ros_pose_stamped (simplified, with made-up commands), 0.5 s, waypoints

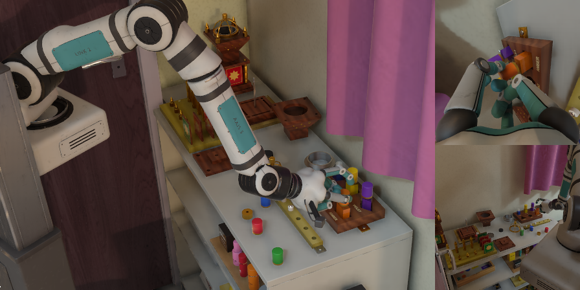R 484 -538 85, 79 -30 -53, 18 95 -26, 21, tips 0 -20 148, -22 7 87, -9 -14 111, -11 15 147, -39 -13 146. Base. Camera -594 -1286 1115, 57 61 -55, 69 -72 -8
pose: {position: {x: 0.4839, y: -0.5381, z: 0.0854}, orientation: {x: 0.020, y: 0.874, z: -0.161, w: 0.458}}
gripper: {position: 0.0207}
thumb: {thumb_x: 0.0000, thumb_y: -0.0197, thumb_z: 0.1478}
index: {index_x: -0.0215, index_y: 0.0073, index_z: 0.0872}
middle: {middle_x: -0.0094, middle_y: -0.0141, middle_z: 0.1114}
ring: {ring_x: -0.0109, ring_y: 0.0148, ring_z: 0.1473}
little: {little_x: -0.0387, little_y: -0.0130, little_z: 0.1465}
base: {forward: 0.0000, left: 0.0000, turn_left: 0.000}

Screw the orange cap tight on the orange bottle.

pose: {position: {x: 0.4849, y: -0.5349, z: 0.0846}, orientation: {x: 0.217, y: 0.848, z: -0.258, w: 0.409}}
gripper: {position: 0.0053}
thumb: {thumb_x: 0.0000, thumb_y: -0.0031, thumb_z: 0.1392}
index: {index_x: -0.0201, index_y: 0.0066, index_z: 0.0934}
middle: {middle_x: -0.0115, middle_y: -0.0164, middle_z: 0.1048}
ring: {ring_x: -0.0040, ring_y: 0.0024, ring_z: 0.1401}
little: {little_x: -0.0386, little_y: -0.0130, little_z: 0.1464}
